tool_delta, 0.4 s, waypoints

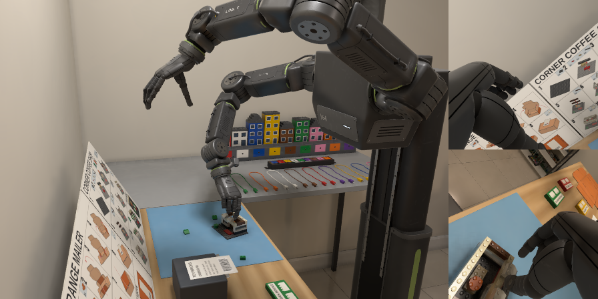R 32 540 1112, -1 100 1, 50 2 -86, 15, tips 13 20 105, 12 59 106, 5 36 61, -8 34 53, -18 33 48. L -129 163 920, 0 100 0, 96 0 27, 81, tips 13 10 103, 18 -89 104, 3 -90 105, -11 -90 102, -24 -88 86. Base. Camera 1412, 0 29 96, 100 -1 0

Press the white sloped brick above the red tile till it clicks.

R498471501502513497513t500491500i500508500m500500501r500500502l501499502 L500500500500500500500 B500500500
